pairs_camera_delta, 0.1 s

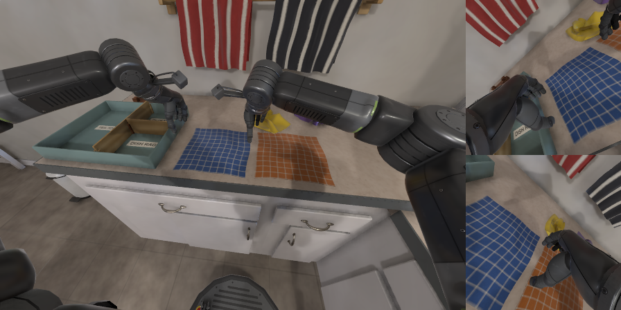R 59 -85 544, 1 72 70, 8 -70 71, 79, tips 15 0 124, 21 94 125, 4 96 126, -12 94 122, -27 94 107. L -180 -106 516, 1 72 69, -17 68 -71, 55, tips 15 -12 125, 21 -81 125, 4 -82 125, -12 -83 121, -27 -84 110. Base. Head 8 42. Camera 423, 0 -72 -70

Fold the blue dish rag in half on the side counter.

R: position x=-4 y=+6 z=+10 rotation rx=-0.1 ry=-0.3 rz=-0.3 grip=-6 thumb thumb_x=+0 thumb_y=+4 thumb_z=+0 index index_x=+0 index_y=-4 index_z=+0 middle middle_x=+0 middle_y=-4 middle_z=+0 ring ring_x=+0 ring_y=-5 ring_z=+0 little little_x=+0 little_y=-3 little_z=+1 | L: position x=+3 y=+7 z=+26 rotation rx=+0.5 ry=+0.6 rz=+0.5 grip=+1 thumb thumb_x=+0 thumb_y=+0 thumb_z=+0 index index_x=+0 index_y=+0 index_z=+0 ring ring_x=+0 ring_y=+0 ring_z=+0 little little_x=+0 little_y=+1 little_z=+0 | base forward=+0 left=+0 turn_left=+0.0
